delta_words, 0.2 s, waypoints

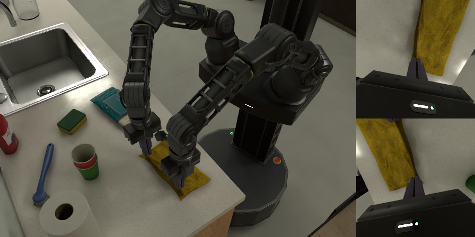R -107 877 636, 5 100 -4, -81 1 -59, 2. L 3 879 513, -3 100 -3, 80 4 59, 2. Camera 917, 0 74 67, 100 0 0

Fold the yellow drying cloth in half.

R left 8 down 14 near 6 tipaway 0 close 2 L left 7 down 14 near 6 tipaway 0 close 2
